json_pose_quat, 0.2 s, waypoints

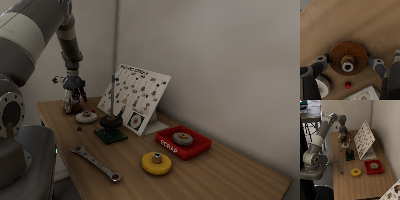R 217 664 24, 0 0 -100, 39 92 0, 90, tips 0 -62 176, 30 117 164, 0 51 178, -30 117 163. Camera 199 -324 374, 42 86 -28, 91 -41 11
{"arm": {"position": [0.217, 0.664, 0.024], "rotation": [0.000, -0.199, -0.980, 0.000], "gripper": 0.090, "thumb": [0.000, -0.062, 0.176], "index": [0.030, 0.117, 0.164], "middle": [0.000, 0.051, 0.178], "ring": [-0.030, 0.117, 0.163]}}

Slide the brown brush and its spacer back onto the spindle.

{"arm": {"position": [0.217, 0.664, 0.025], "gripper": 0.074, "thumb": [0.000, -0.048, 0.176], "index": [0.030, 0.112, 0.167], "middle": [0.000, 0.031, 0.176], "ring": [-0.030, 0.112, 0.168]}}
